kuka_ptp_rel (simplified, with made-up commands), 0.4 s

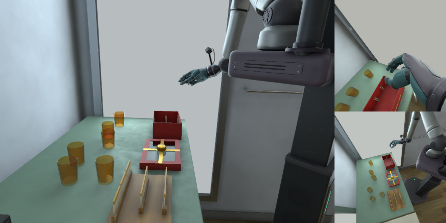R joints 37 59 7 115 -54 -56 71, 540 -66 1057, 40 74 -54, 88 -48 -1, 18, tips 15 30 124, 24 63 125, 6 64 125, -10 40 66, -21 39 59. Torso joints 909. Base. Camera -215 745 1210, 70 -66 -28, -68 -74 3

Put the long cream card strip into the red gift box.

PTP_REL {A1 -14.60, A2 0.67, A3 1.29, A4 -1.22, A5 14.45, A6 4.92, A7 -15.69}
GRIP(19.6)
SET_thumb({thumb_x 0.1, thumb_y -3.4, thumb_z 2.0})
SET_index({index_x 1.0, index_y 2.1, index_z 0.7})
SET_middle({middle_x 0.0, middle_y 1.9, middle_z 0.7})
SET_ring({ring_x 0.0, ring_y -0.1, ring_z 1.0})
SET_little({little_x -0.2, little_y -0.5, little_z 1.8})
